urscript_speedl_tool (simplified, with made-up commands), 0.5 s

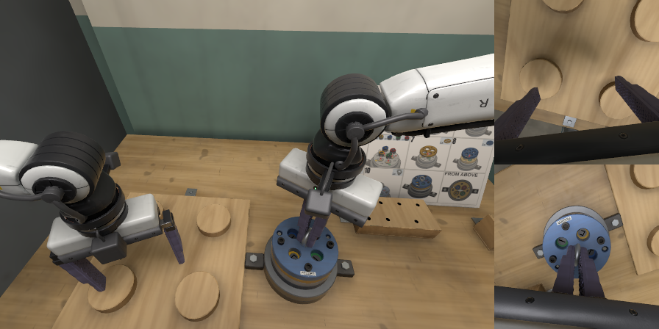R 110 385 219, 0 100 0, -81 0 58, 8. L -194 431 180, 0 100 0, 94 0 35, 128. Base. Camera 502, 0 68 73, 100 0 0

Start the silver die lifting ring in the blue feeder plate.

right: speedl(in_tool([-0.001, 0.001, 0.000, 0.00, 0.00, 1.58]), a=5)
right: rq_move(170)
left: speedl(in_tool([0.000, 0.000, 0.000, 0.00, 0.00, 0.00]), a=5)
left: rq_move(0)
set_base([0.000, 0.000, 0.000])
